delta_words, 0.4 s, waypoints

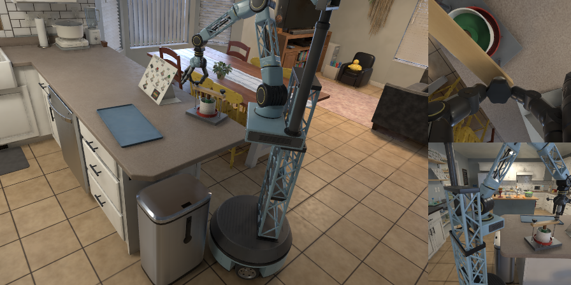R -52 684 1903, 0 100 1, -98 0 -19, 31, tips 0 -30 176, 30 103 173, 0 25 178, -30 99 174. Base. Camera 923, 5 52 85, 100 -10 0

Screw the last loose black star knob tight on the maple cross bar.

R left 1 up 1 near 2 cw 43 tipleft 1 close 15t500514496i500505497m500481493r500495502 B500500500
